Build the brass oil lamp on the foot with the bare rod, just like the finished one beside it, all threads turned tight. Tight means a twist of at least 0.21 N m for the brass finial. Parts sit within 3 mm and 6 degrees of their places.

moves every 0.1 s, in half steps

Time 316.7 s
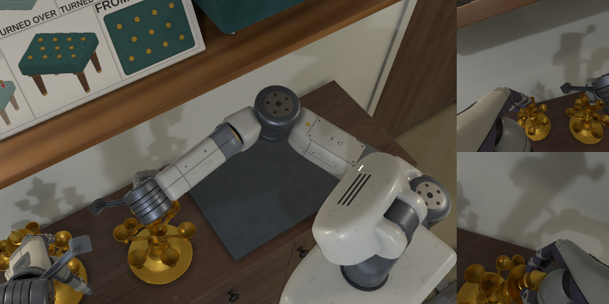C556 R454762393499600501480499598021t515528624i524564625m506564625r490543556l478542551e525710418 L432707333525594524569500427096t515512623i521394624m504394625r487393622l472396602e443722247

R499500503499442498500t500498500i500502500m500502500e530488539
R499500503499412498500t500496500i500504500m500504500
R501500502499392498500t500496500i500505500m500505500
R501502502499380498500i500503500m500504500e575510582
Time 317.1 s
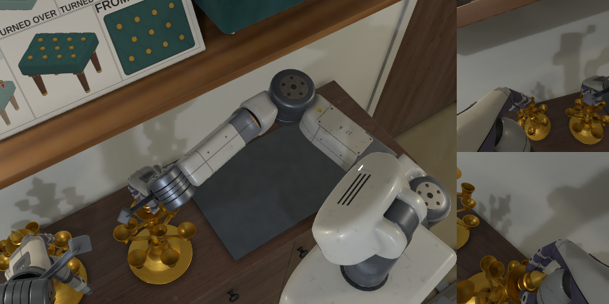C556 R454762393500600501428500570030t516524625i524569625m506568625r490543557l478542551e533709429 L432707333525594524569500427096t515512623i521394624m504394625r487393622l472396602e443722247

R502500499497376499500i500502500m500503500r500499501l500499501
R501500497497378499500r500499502l500498504
R501500497498382501500r500497504l500499503e556524548
R498500501498392501500i500501500r500499503l501499505
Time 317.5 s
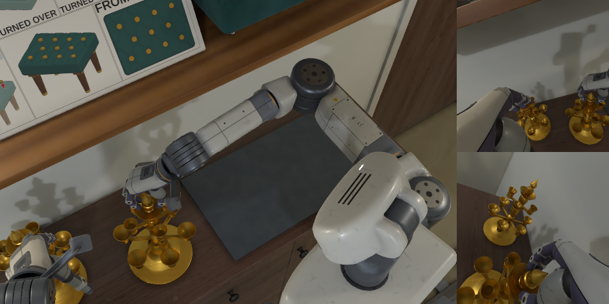C556 R454762393501600501400501497032t515523625i524570625m506570625r490541560l478540554e545713441 L432707333525594524569500427096t515512623i521394624m504394625r487393622l472396602e443722247

R498498501498402501500r500497504
R497500499498404501500r500498503l500500503
R497500499498404501500r500499503l500500502
R499500498498402501500l500500502
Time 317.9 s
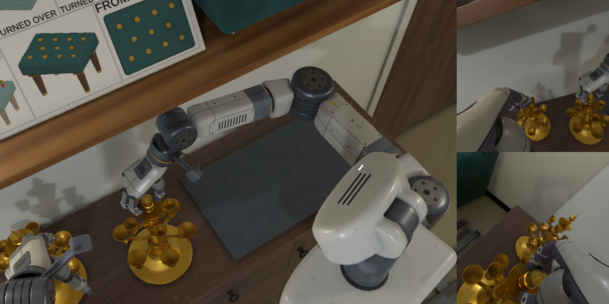C556 R454762393500600501422500438033t515523625i524570625m506570625r490539564l478540558e546722442 L432707333525594524569500427096t515512623i521394624m504394625r487393622l472396602e443722247

R500500500498394501500r500500502e449538462
R500500500500386500500t500506500i500497501m500496501r500501502l501499502e434514445
R499498498500382500500e418490426
R499498498500382500500t500506500i500496500m500495500
